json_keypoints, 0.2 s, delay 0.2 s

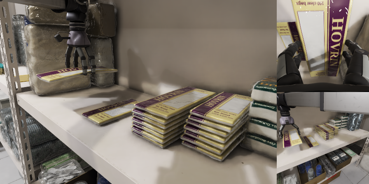R 864 416 149, 0 0 -100, 0 100 0, 118, tips 18 -67 147, 18 67 147, -18 66 147, -18 -67 147. Camera 460 -312 297, 69 67 -29, 70 -71 2
{"arm": {"points": [864.1, 416.1, 269.0, 864.1, 347.3, 149.0, 864.0, 485.1, 149.0], "thumb": [18.3, -67.0, 146.8], "index": [18.4, 66.8, 146.7], "middle": [-18.4, 66.1, 146.9], "ring": [-18.4, -67.2, 146.6]}}

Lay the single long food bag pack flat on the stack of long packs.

{"arm": {"points": [895.0, 322.3, 269.0, 895.0, 260.9, 149.0, 895.0, 383.8, 149.0], "thumb": [18.4, -61.4, 148.0], "index": [18.4, 57.6, 148.8], "middle": [-18.4, 57.1, 148.8], "ring": [-18.4, -57.6, 148.8]}}
